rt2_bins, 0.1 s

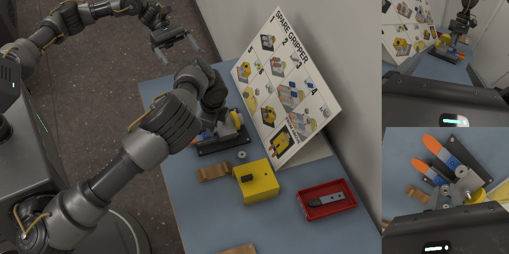R 584 -55 74, 0 0 -100, 73 68 0, 24. L 612 224 122, 10 -99 -12, -99 -10 5, 110. Base. Camera 263 -701 1190, 20 51 -84, 90 -43 -5

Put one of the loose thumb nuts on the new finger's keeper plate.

0 128 128 127 128 128 128 255 128 128 128 128 128 128 0 128 128 128
